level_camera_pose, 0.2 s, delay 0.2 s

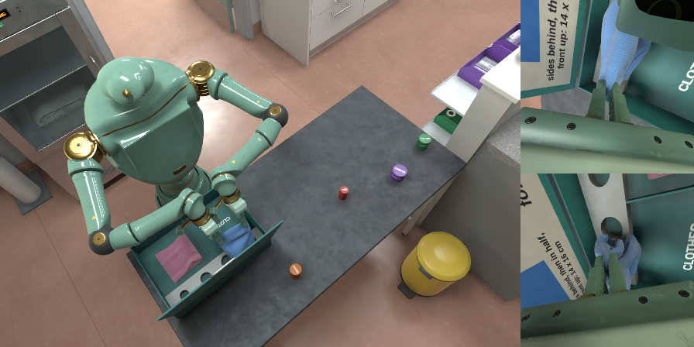R -240 1262 466, 34 88 -33, -54 47 70, 7. L -157 1262 532, 24 88 -41, -57 47 68, 8. Base. Camera 1398, -6 86 50, 100 8 0
R440815367534588467446547570007 L461815383524588459443547568008 B500500500

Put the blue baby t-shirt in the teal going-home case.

R436819371535588466446548569006 L457818388525588459444548567006
